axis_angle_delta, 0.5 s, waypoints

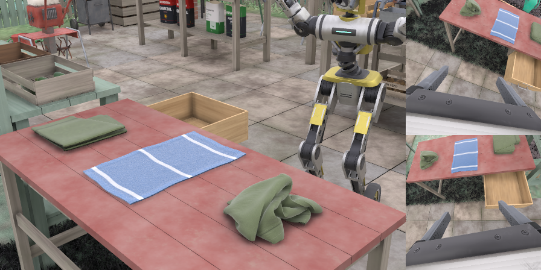R 438 -200 1258, 64 -6 -77, -9 -100 -1, 110. L 438 189 1258, 64 -6 -76, -10 -100 0, 110. Base. Camera 2473 764 1609, -76 -51 -40, -55 84 -3

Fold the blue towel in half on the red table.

right position: 0.4 0.1 -0.1; rotation: -0.09 1.00 -0.02 0.2
left position: 0.3 0.0 -0.2; rotation: -0.06 0.99 0.09 0.2
base: 10.8 0.4 4.3
